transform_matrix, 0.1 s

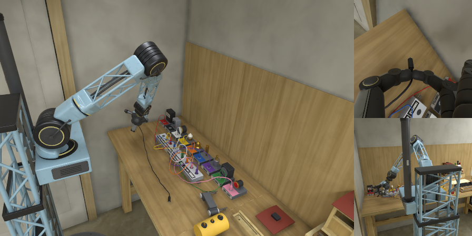R 548 412 127, 3 59 -80, 66 60 46, 0, tips 0 -14 158, 30 118 163, 0 6 161, -30 115 165. Base. Camera 112 -981 973, 42 77 -47, 89 -46 5
matrix: -0.754 0.657 0.026 0.548 0.540 0.596 0.594 0.412 0.375 0.462 -0.804 0.127; gripper: 0.000; thumb: 0.000 -0.014 0.158; index: 0.030 0.118 0.163; middle: 0.000 0.006 0.161; ring: -0.030 0.115 0.165
base: 0.000 0.000 0.000

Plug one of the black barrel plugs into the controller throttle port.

matrix: -0.842 0.533 0.076 0.559 0.482 0.683 0.549 0.407 0.241 0.499 -0.832 0.133; gripper: 0.001; thumb: 0.000 -0.010 0.157; index: 0.030 0.120 0.162; middle: 0.000 0.000 0.158; ring: -0.030 0.116 0.164
